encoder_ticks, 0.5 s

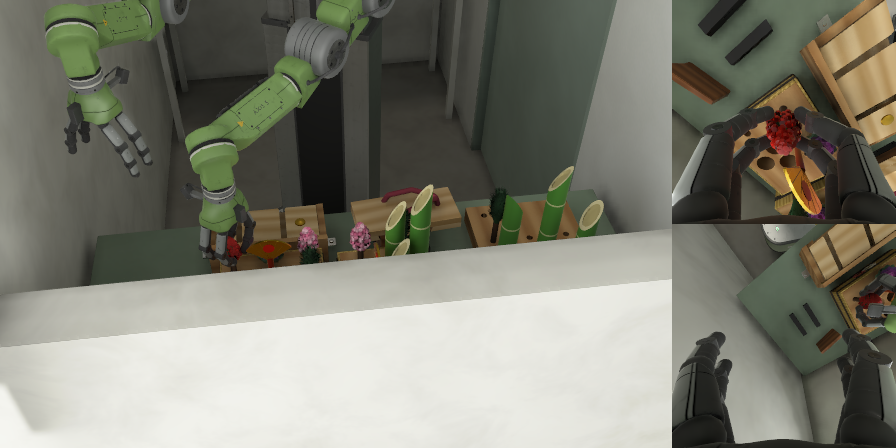R joints -5 6 73 35 117 151 40, 564 -154 304, 0 0 -100, 14 99 0, 126, tips 18 -74 147, 18 74 147, -18 74 147, -18 -74 147. L joints -15 10 50 29 35 -108 39, 561 67 116, 0 0 -100, -98 18 0, 21, tips 19 18 146, 18 -19 146, -18 -18 146, -18 18 146. Torso joints 803. Base. Camera 1433 644 1188, -66 -27 -70, -35 94 -3
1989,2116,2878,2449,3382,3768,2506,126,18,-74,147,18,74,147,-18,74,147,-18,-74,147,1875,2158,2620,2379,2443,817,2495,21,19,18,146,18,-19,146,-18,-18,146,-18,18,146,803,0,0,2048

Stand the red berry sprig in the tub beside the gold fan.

1989,2117,2877,2448,3382,3768,2506,126,18,-74,147,18,74,147,-18,74,147,-18,-74,147,1875,2163,2606,2377,2435,833,2488,27,19,21,146,18,-21,146,-18,-21,146,-18,21,146,803,0,0,2048
